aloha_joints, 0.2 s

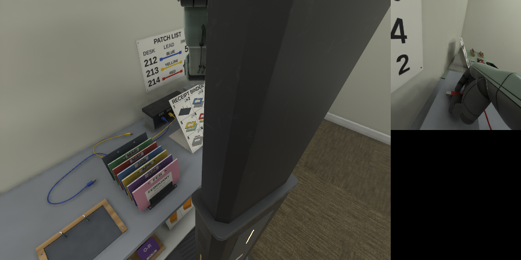R joints 30 37 31 -55 -27 101, 720 -437 920, 48 -13 -87, 12 -97 21, 1, tips 22 41 128, 24 71 130, 8 52 88, -13 49 78. Torso joints 832. Base. Camera -260 237 1552, 63 -39 -67, -53 -85 0
[0.530, 0.650, 0.542, -0.958, -0.463, 1.757, 0.01, 0.022, 0.041, 0.128, 0.024, 0.071, 0.130, 0.008, 0.052, 0.088, -0.013, 0.049, 0.078, 0.832, 0.000, 0.000, 0.000]

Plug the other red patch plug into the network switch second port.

[0.530, 0.650, 0.543, -0.958, -0.463, 1.757, 0.01, 0.023, 0.047, 0.126, 0.025, 0.066, 0.128, 0.008, 0.052, 0.084, -0.013, 0.049, 0.074, 0.832, 0.000, 0.000, 0.000]
